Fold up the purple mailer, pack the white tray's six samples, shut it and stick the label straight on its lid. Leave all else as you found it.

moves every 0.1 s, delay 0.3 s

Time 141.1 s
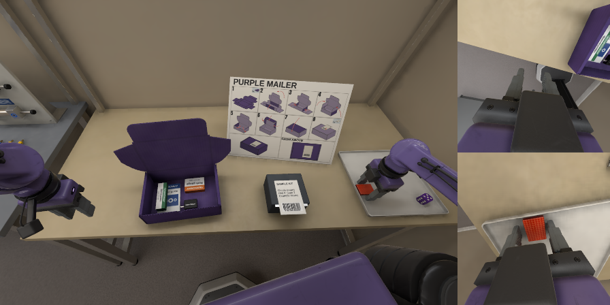C552 R619657330500600500496500600056e626583249 L399626296500600500599500514040e417506245 E484552

R500500500500500500490
R500500500500500500490
R500500500500500500490
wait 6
R500489500
R499477500
R494460501500502500500
R485453502500505500500
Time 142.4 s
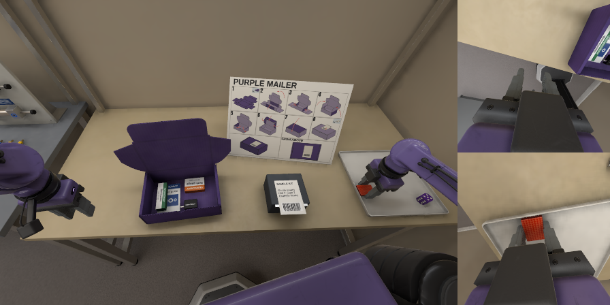C552 R619657330500600500496500600039e626583249 L399626296500600500599500514040e417506245 E484552

R467459504499512500500
R451473506499519500500
R438486508499524500500
R434491509500526500500
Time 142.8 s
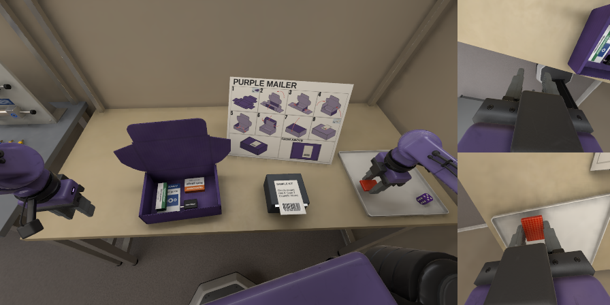C552 R617646331500600501498499600039e626582247 L399626296500600500599500514040e417506245 E484552

R433493508500526501500
R434492508500527501500
R435493507500527501500
R435493508500527500500
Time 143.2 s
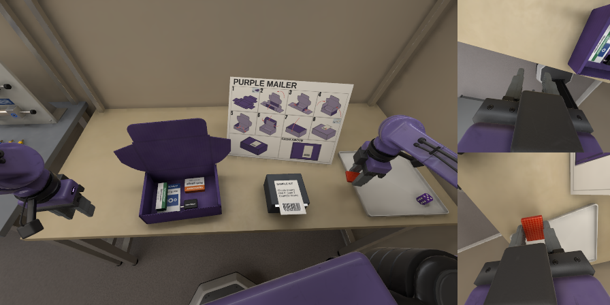C552 R599639333501600500523500597039e627578254 L399626296500600500599500514040e417506245 E484552

R434493508500526500500
R434493507500526501500
R434493504500526501500
R434495499501527501500
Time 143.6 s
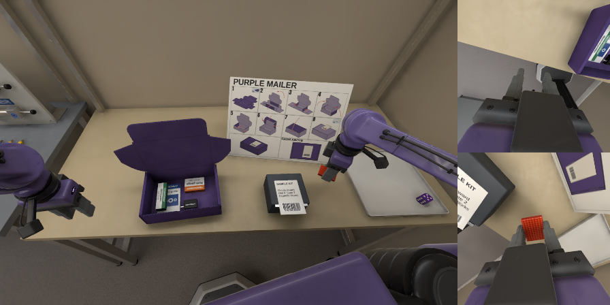C552 R576636336501600500553500585039e625574269 L399626296500600500599500514040e417506245 E484552

R434497494501527500500
R435499489501526500500
R435499487500526501500
R435499486500526501500e462488542
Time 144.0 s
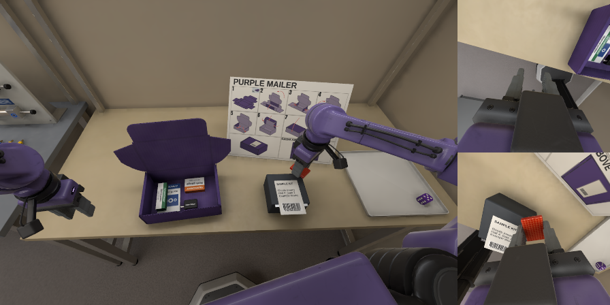C552 R553634337501600499577500564039e619570287 L399626296500600500599500514040e417506245 E484552

R435499487500525501500e454489542
R435500489500523501500
R434500493500517501500
R434499497500510501500e442489532
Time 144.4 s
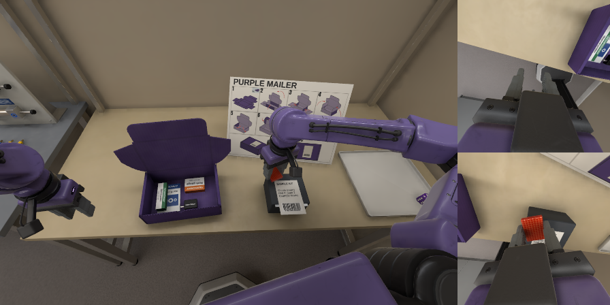C552 R530634333501600500593499537039e606565303 L399626296500600500599500514040e417506245 E484552

R433498501501504501500e438494528
R433498503e437498523
R433498504e436500518
R434499504e438499512
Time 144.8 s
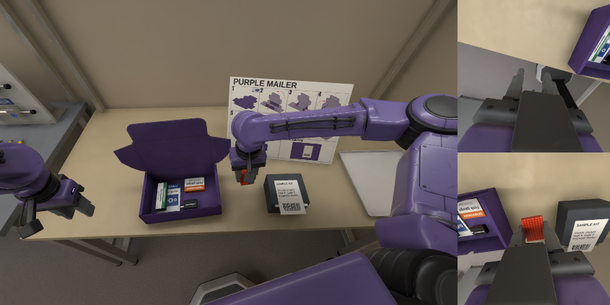C552 R507634330501600499599499515039e587560316 L399626296500600500599500514040e417506245 E484552

R434502504e438503507
R438509504e441508503
R454527503e453521502
R474544503e471526501
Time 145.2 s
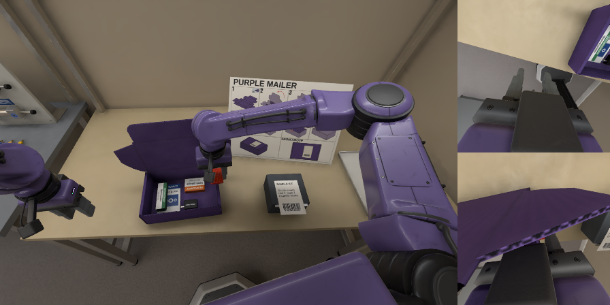C552 R484633330501600499599499514039e565560323 L399626296500600500599500514040e417506245 E484552

R491549502e486528501
R499542502e495523501
R500526502
R501516501
